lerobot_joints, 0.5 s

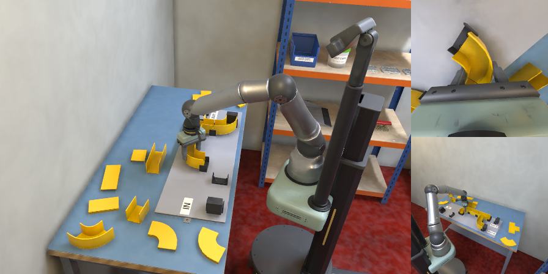R joints -69 32 -53 104 30 58 29, 470 240 53, 0 0 -100, 42 91 0, 55. Torso joints 398. Base. Camera -139 1255 980, 39 -72 -58, -87 -49 3
{"j1.pos": -68.9, "j2.pos": 32.5, "j3.pos": -52.6, "j4.pos": 104.3, "j5.pos": 30.0, "j6.pos": 58.3, "j7.pos": 29.3, "grip.pos": 50, "t1.pos": 398.4, "forward.pos": 0.0, "left.pos": 0.0, "turn_left.pos": 0.0}

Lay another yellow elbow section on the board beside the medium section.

{"j1.pos": -68.3, "j2.pos": 32.7, "j3.pos": -52.2, "j4.pos": 104.3, "j5.pos": 30.3, "j6.pos": 58.3, "j7.pos": 29.0, "grip.pos": 43, "t1.pos": 398.3, "forward.pos": -0.2, "left.pos": -0.1, "turn_left.pos": 0.0}
